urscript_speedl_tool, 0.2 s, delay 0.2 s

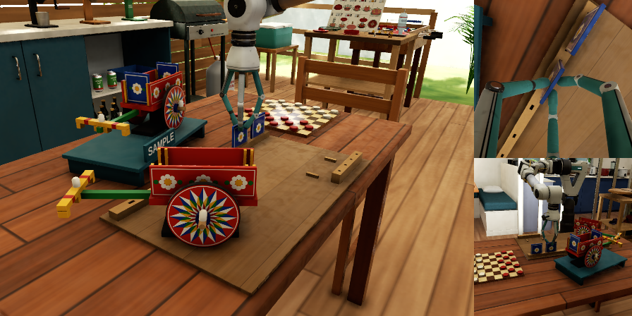R 19 332 954, 0 100 -1, 83 -1 -56, 13, tips 0 -13 199, 12 7 199, -11 6 199. Base. Camera 410, 1 41 91, 100 -2 0

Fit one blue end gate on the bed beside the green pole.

speedl(in_tool([0.000, 0.000, 0.000, 0.00, 0.00, 0.00]), a=5)
rq_move(244)
set_thumb([0.000, -0.020, 0.001])
set_index([-0.013, -0.004, 0.001])
set_middle([-0.016, 0.008, 0.001])
set_base([0.000, 0.000, 0.00])
